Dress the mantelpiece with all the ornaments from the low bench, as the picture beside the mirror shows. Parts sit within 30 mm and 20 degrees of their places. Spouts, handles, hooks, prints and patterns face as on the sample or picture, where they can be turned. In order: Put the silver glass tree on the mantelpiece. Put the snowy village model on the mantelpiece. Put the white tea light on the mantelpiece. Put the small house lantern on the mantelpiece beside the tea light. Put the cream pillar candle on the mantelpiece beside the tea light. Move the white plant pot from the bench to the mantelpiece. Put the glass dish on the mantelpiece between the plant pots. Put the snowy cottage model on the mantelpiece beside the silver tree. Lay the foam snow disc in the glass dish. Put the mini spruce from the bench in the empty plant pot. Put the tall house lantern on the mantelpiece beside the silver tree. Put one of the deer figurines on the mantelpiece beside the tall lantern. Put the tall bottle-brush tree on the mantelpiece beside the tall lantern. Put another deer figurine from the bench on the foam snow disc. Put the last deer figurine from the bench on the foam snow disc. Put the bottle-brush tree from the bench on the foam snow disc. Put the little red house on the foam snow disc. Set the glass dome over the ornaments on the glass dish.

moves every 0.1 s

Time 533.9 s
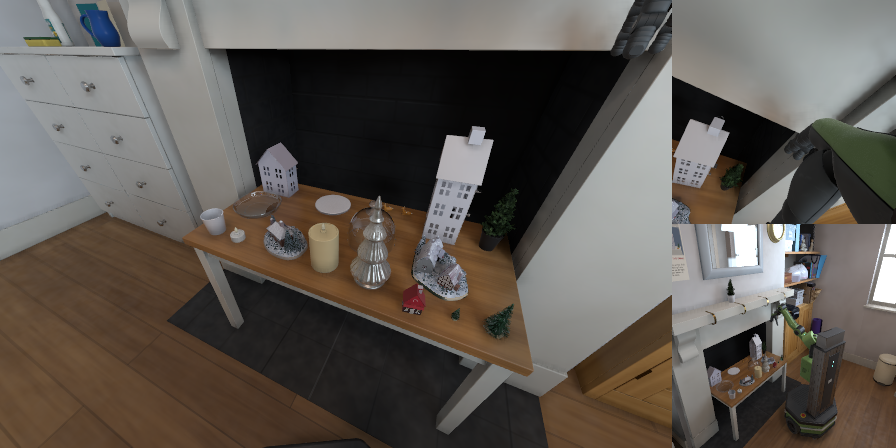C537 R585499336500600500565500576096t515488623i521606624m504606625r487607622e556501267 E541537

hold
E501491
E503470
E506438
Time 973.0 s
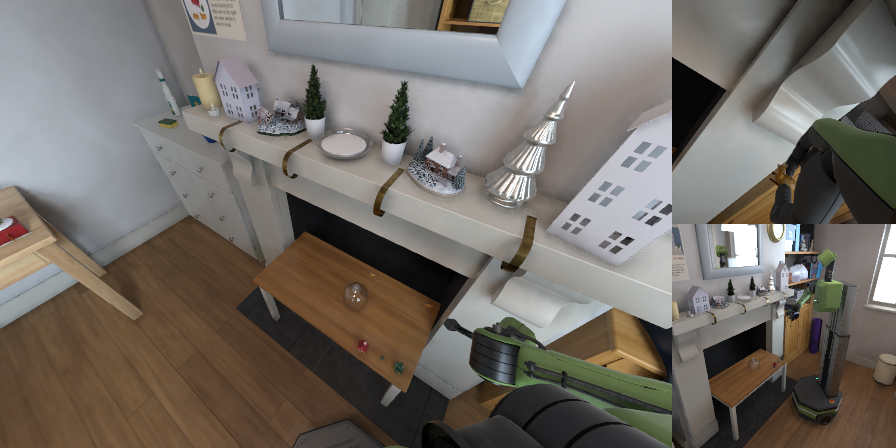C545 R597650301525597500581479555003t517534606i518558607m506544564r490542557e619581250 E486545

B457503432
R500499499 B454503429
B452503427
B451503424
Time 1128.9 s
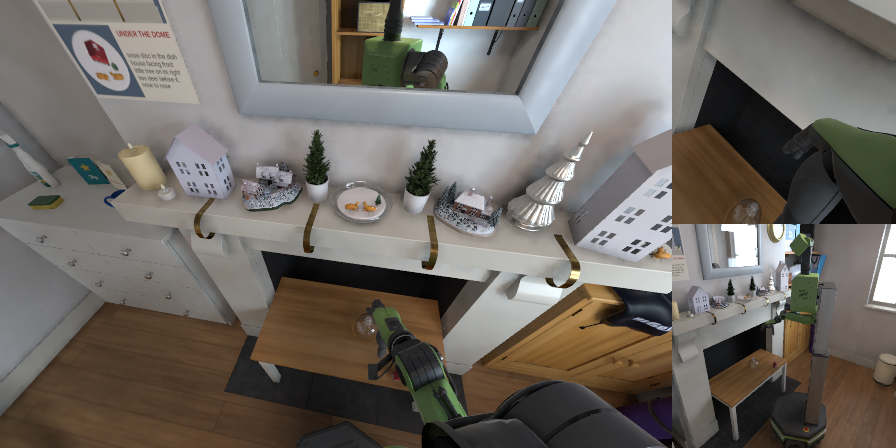C545 R528668316491598517488482598096t515488623i523604625m506606625r490540566e563630216 E486545

R500520499e501521500
R500520500e500521500
R500521500e500521500
R500522500e500521500
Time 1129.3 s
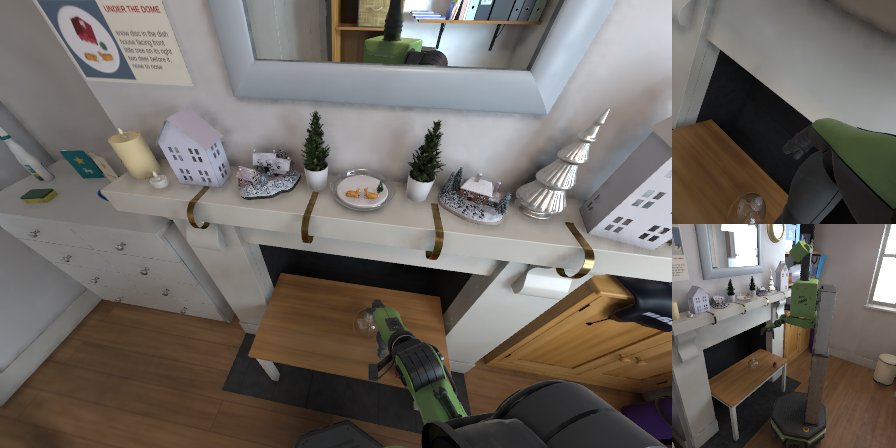C545 R528667316491598517488482598096t515488623i523604625m506606625r490540566e563630216 E486545

R500522500e500521500
R500520500e500521500
R500520500e500521500
R499520500e499521500
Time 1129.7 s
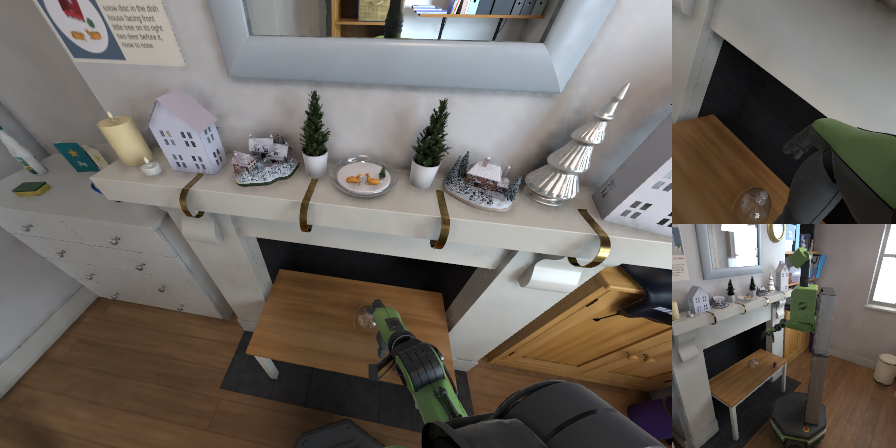C545 R528667316491598517488482598096t515488623i523604625m506606625r490540566e563630216 E486545

R499521500e499521500
R500520500e500521500
R500521500e500521500
R500521500e500521500
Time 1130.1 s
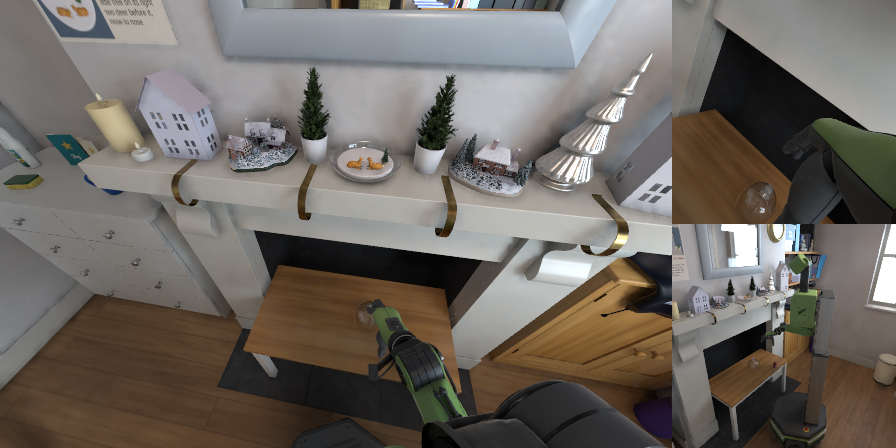C545 R528667316491598517488482598096t515488623i523604625m506606625r490540566e563630216 E486545

R500521500e500521500
R500521500e500521500
R500521500e500521500
R500519500e500521500
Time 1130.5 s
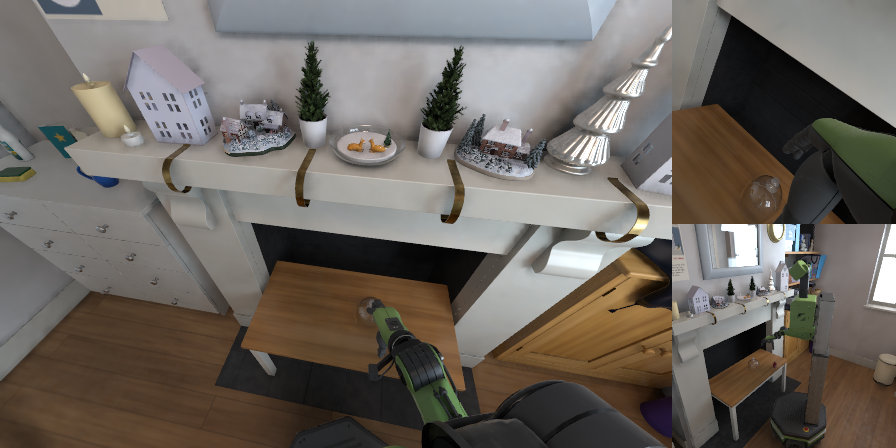C545 R528667316491598517488482598096t515488623i523604625m506606625r490540566e563630216 E486545

R500515500e500521501
R499510500e500516501
R499505500e500507500
hold
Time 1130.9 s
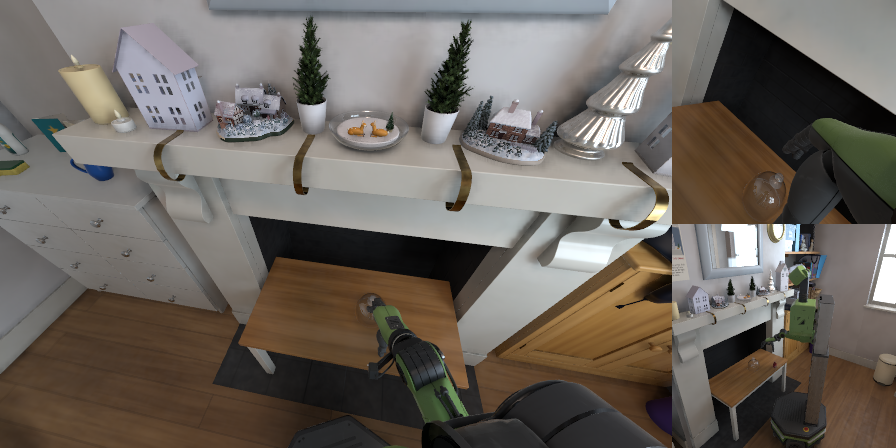C545 R528665316491598517488482598096t515488623i523604625m506606625r490540566e563630216 E486545

hold
hold
hold
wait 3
R506509499t500510501i500496500m500495500
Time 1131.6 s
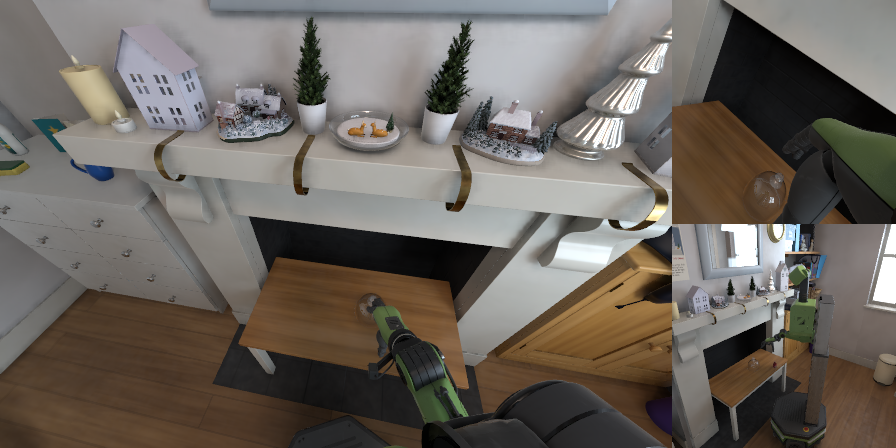C545 R528666316491598517488482598096t515488623i523604625m506606625r490540566e563630216 E486545

R514519499499501499500t500518501i500488500m500488500
R521528499t500517501i500490500m500487500
R525534499500501499500t500514500i500493498m500488500
R527537498500501499500t500513500i500491499m500488500
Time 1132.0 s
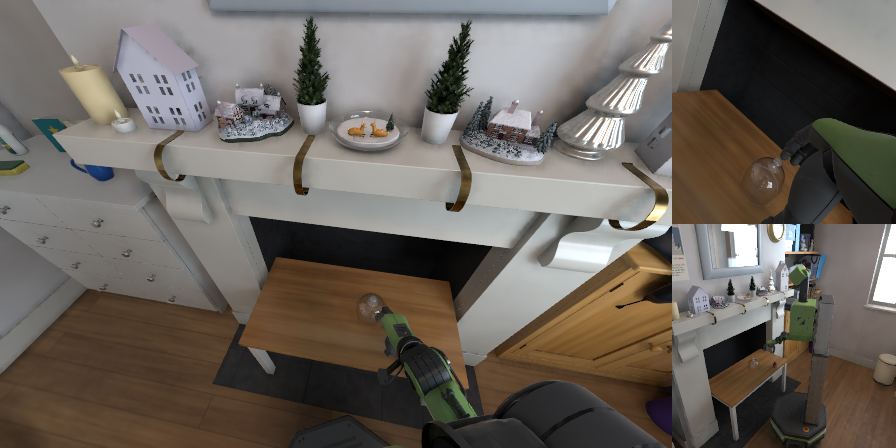C545 R536677315493598516489483598070t515507624i523592625m506592625r490540566e572627216 E486545

R528537499499501498500t500511500i500488500m500488500
R529538499t500504500i500487500m500488500
R529538499500501499500t500502500i500495500m500495500
R529538499500501499500t500501500i500496500m500496500
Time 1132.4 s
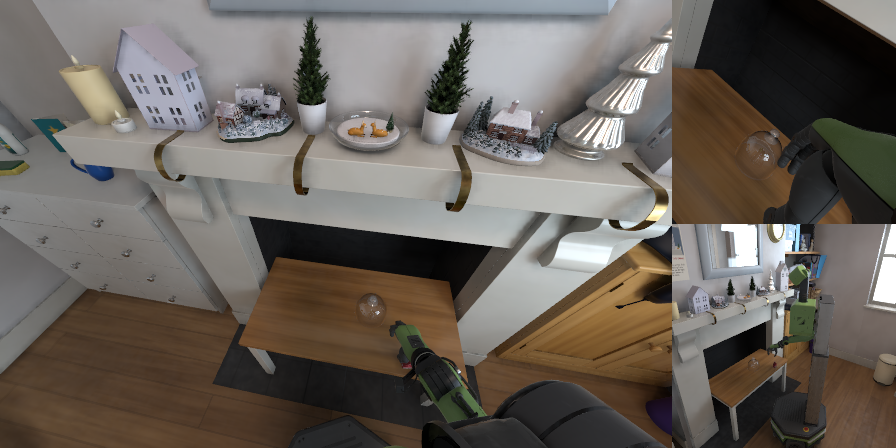C545 R548694314495599516490484598048t515516624i523578625m506579625r490540566e578624219 E486545

R529538500500502499500t500503500i500499500m500499500r500500499
R527538500500502499500t500501500i500498500m500498500r500500501
R524537499500502498500t500503500m500498500r500500499
R518530499t500499500i501500500m501500500r500500501
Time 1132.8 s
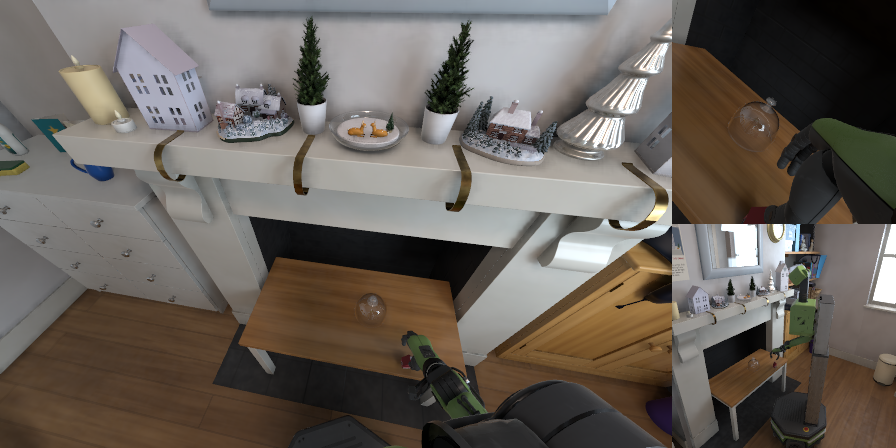C545 R560711314497599516492484598044t515518624i523577625m506577625r490540566e579626223 E486545

R512522500t500499500i501500500m501500500
R506512501t500499500
R502504500
R500500500500500500500
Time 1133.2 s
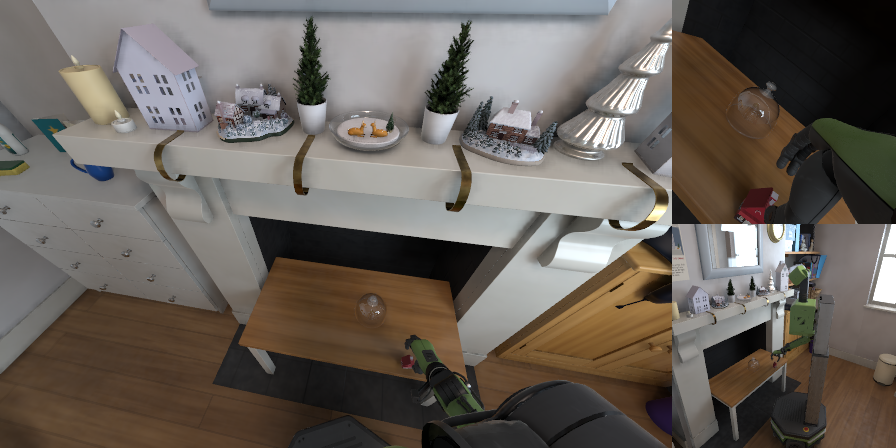C545 R564717314498599516493484598044t515517624i524577625m507577625r490540566e577627226 E486545

R500500500
R500502500
R500510501500502501500
R500519501499503501500
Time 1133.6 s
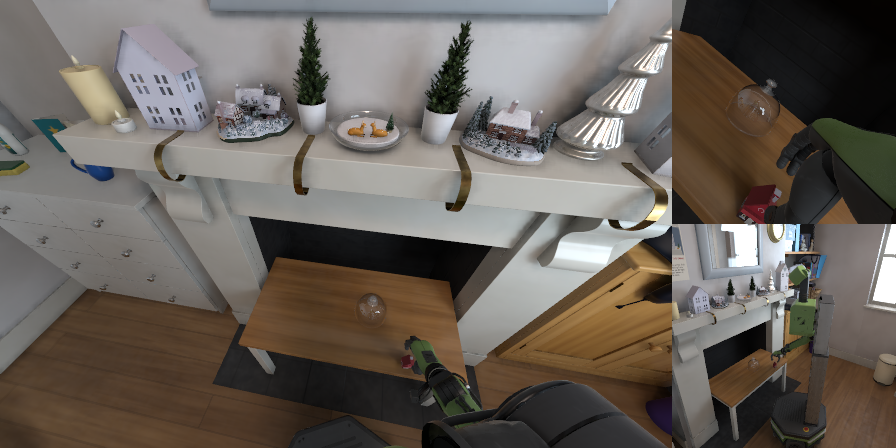C545 R564720314497599516495484599044t515517624i524577625m507577625r490540566e576628227 E486545

R500523500
R500522500
R500518500
R500513500
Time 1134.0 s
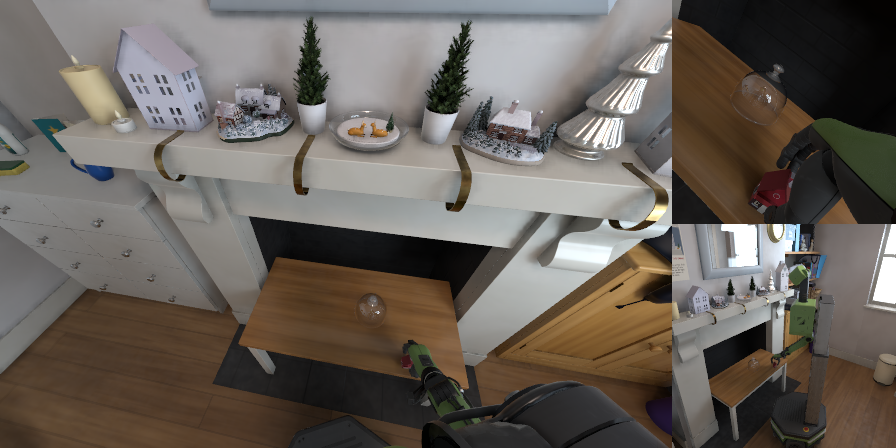C545 R564729314498599516496484599044t515517624i524577625m507577625r490540566e571632232 E486545

R500510500500500500500
R500508500
hold
R500501500500500500500
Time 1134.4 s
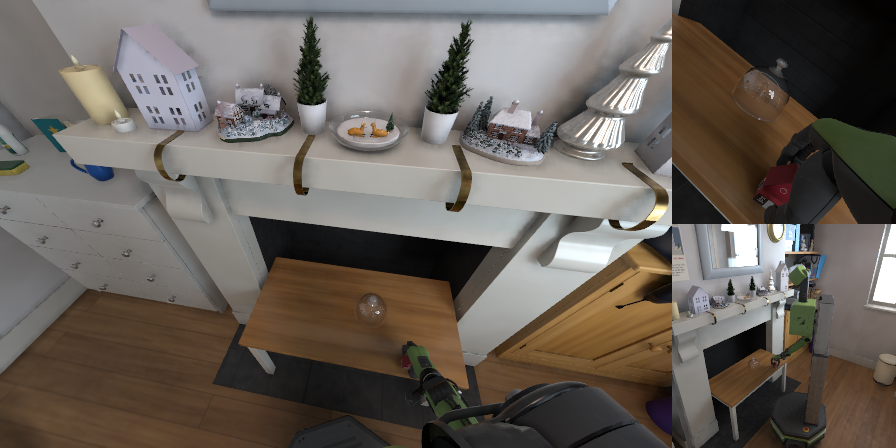C545 R564731314498599516496484599044t515517624i524577625m507577625r490540567e569633235 E486545

Rt500504500i500496500m499496500
Rt500505500i500495500m499495500
Rm500495500
Rt500504500i500495500m500495500
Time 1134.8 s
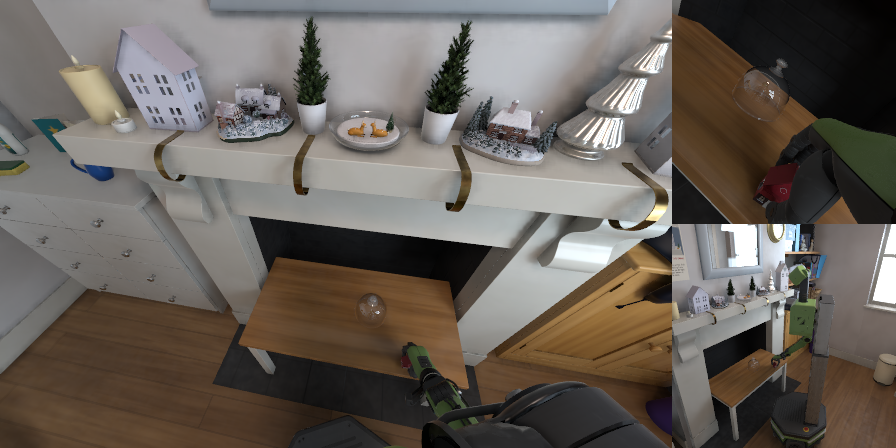C545 R564731314498599516496484599035t515522624i524572625m506571625r490540567e569633235 E486545

Ri500495500m500495500
Rt500503500m500495500
Rt500503500i500495500m500495500
Rt500504500i500496500m500495500
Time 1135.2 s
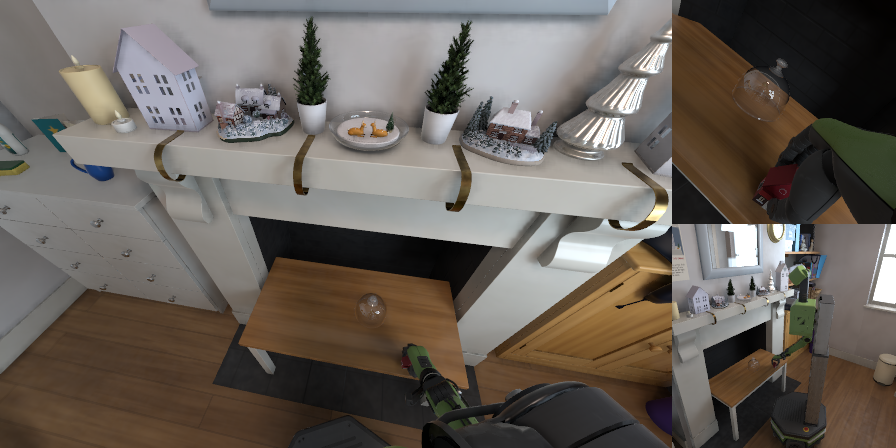C545 R564731314498599516496484599025t515525624i524566625m506565625r490540567e569633235 E486545

Ri500495500m500495500
Rt499504500i499495500m500495500
Rt500501500i499500500m500499500
Rt500507498i499498499m500498498r500500498
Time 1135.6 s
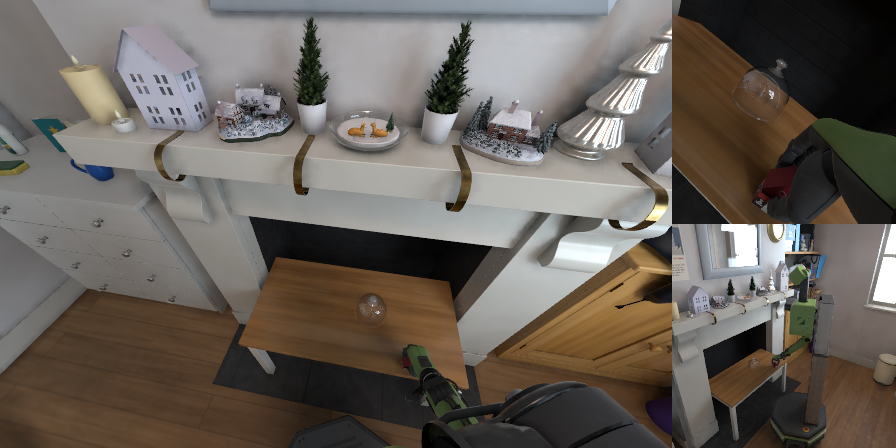C545 R564731314498599516496484599022t515526625i524564626m506563626r490540566e569633235 E486545

Rt501512496i499496498m500496497r500500497
Rt501515496i499494498m500494497r500500497
Rt501513497r500500497
Ri499493498m499493498r500500497
